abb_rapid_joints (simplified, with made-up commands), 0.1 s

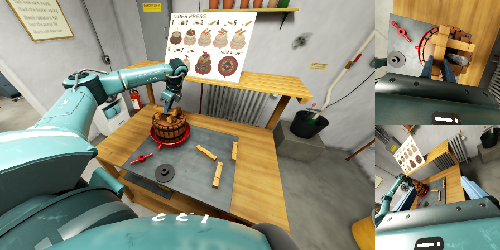R joints 9 67 79 141 120 -95 -130, 236 -302 524, 82 46 -33, 32 -86 -39, 110. L joints 90 56 -88 86 -105 105 128, 497 406 240, -6 33 -94, 99 17 0, 22. Torso joints 445. Base. Head 32 40. Camera 102 45 582, 65 40 -65, 53 -85 0
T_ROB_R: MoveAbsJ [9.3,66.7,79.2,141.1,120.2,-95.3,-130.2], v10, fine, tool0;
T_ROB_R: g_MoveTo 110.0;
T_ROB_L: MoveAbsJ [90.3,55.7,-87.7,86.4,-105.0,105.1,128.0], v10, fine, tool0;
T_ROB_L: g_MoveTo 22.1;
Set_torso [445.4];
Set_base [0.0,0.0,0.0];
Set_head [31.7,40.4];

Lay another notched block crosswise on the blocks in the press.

T_ROB_R: MoveAbsJ [9.2,66.7,79.2,141.1,120.2,-95.3,-130.2], v10, fine, tool0;
T_ROB_L: MoveAbsJ [90.1,55.9,-87.8,86.0,-105.4,104.4,127.2], v50, fine, tool0;
T_ROB_L: g_MoveTo 0.1;
